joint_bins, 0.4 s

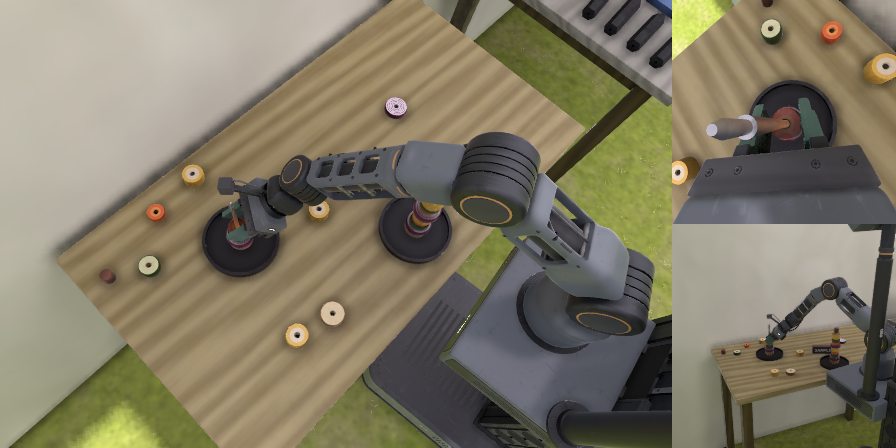R joints -16 50 86 83 26 70, 641 257 97, 43 59 -68, 81 -59 0, 36. Torso joints 505. Base. Camera 332 453 1000, 17 -33 -93, -78 -62 8

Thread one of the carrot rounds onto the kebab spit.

128 130 127 130 128 126 59 128 128 128 128
